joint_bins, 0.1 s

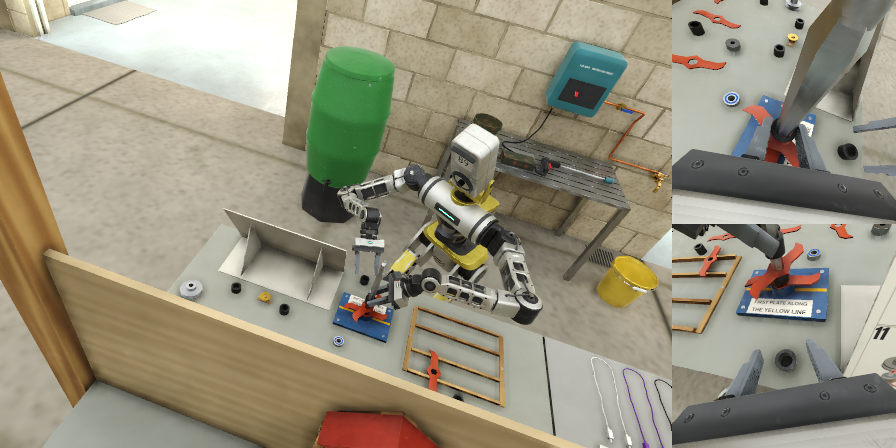R joints 44 38 -45 124 -124 72 11, 442 -42 57, 43 59 -68, 81 -59 0, 60. L joints 97 46 -96 104 -98 42 17, 547 82 110, 51 -53 -68, -72 -70 0, 33. Torso joints 254. Base. Camera 1323 533 1169, -56 -50 -66, -76 63 18

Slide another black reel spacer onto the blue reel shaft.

128 128 128 128 128 128 128 139 126 128 127 127 125 126 128 53 128 128 128 128
